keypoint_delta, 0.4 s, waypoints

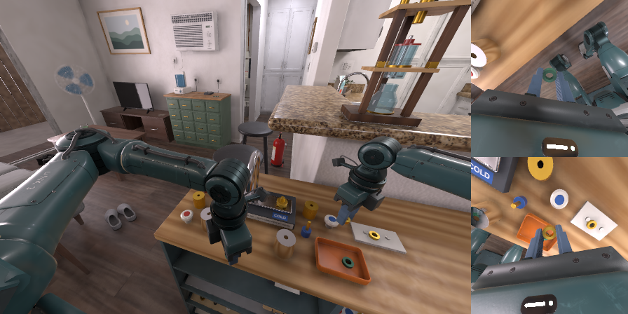R 308 383 310, -1 100 0, 89 1 45, 25. L -12 383 215, 0 100 0, 37 0 -93, 26. Base. Camera 490, 0 51 86, 100 0 0

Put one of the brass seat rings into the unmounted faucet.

R500500500522500511477500489 L500500500491500524510500476 B501434500
